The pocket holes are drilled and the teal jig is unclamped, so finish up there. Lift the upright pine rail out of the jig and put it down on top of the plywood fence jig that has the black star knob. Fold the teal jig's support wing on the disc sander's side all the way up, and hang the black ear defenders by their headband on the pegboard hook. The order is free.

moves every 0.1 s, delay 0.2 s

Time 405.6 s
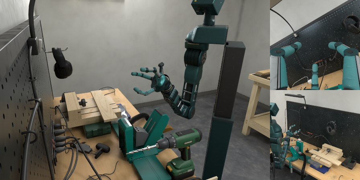C523 R505578467410471466459583538089t500447653i546526653m454527652e582653530

R531535466502489480500
R532535469504490482500
R531533474505491484500
R529529479506492487500
R524523485505493490500
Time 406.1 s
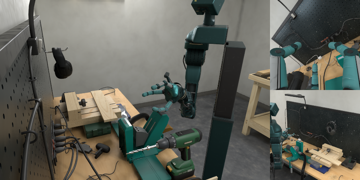C523 R520595449413501451484594530089t500447653i546526653m454527652e585653531

R516516491504495493500
R508508495
R503502498
hold
R500500500
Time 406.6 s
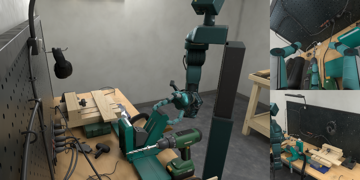C523 R531606442420519443496593536089t500447653i546526653m454527652e586653531

hold
R500503500501500500500
R499511500502500499500
R498522499504499497500
R498534498507498496500
R497544498509498495500
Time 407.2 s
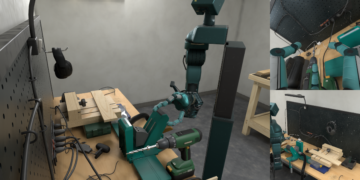C523 R531608441420520443496593538089t500447653i546526653m454527652e586653532

R497550498509499494500
R497552498509499493500
R497552497509498493500
R497552497509498493500
R497552496508497493500
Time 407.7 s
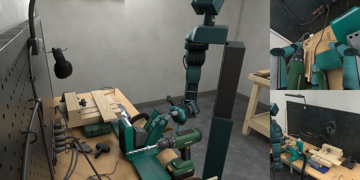C523 R530631440424535445504586550089t500447653i546526653m454527652e587653539

R497549496507497493500
R498543496505497493500
R500534496503497494500
R503525496501497495500
R505516495500497496500
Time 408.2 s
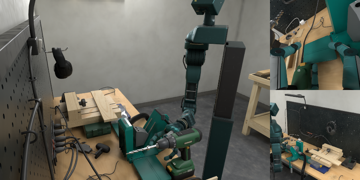C523 R528657438432551447511578562089t500447653i546526653m454527652e588653542

R507507495
R508501494500498499500
R509500494500498500500
R509500493499497499500
R510499493499497499500m497502500
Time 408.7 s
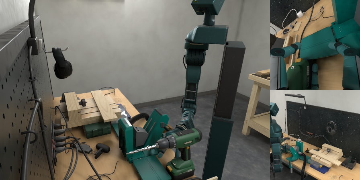C523 R531664436437555446512577563088t500447653i546526653m455526652e588653542

R510499492
R510499493498498499500m495503500
R508499494m494504500
Rm493504500
R501499498m492505500
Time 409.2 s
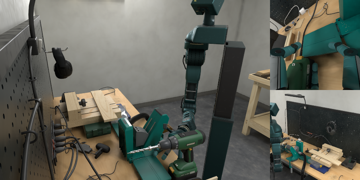C523 R535665433439555443510577563086t500447653i546526653m458524652e588653541

R496500502500501500500
R490500506501503502500m491505500
R483501509503505503500m493504500
R480502509503506503500m501499500
R481501506502505503500m504498500
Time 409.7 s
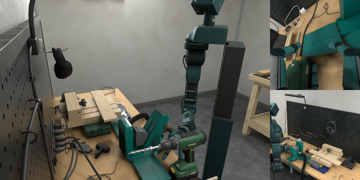C523 R534665434438554443510577563091t500447653i546526653m451528652e588653541

R485501502501504502500m505497500
R488499498501502502500
R492499497501501502500
R495499498
hold
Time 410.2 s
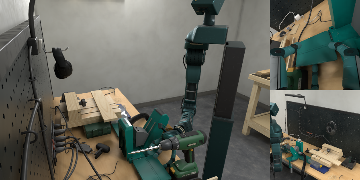C523 R526665436432554450512575565091t500447653i546526653m452528652e588653539

Rm505497501
hold
R496499498500501502500
R496498498500501503500m506496502
R497497498501501504500
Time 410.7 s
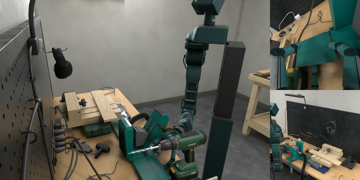C523 R525665436432554450511575565092t500447653i546526653m451528652e588653539

R497496497501501504500m508495502
R497495497501501505500
R497493497501501506500m509495501
R498492497501501506500m511494500
R498491497501501507500m512493500
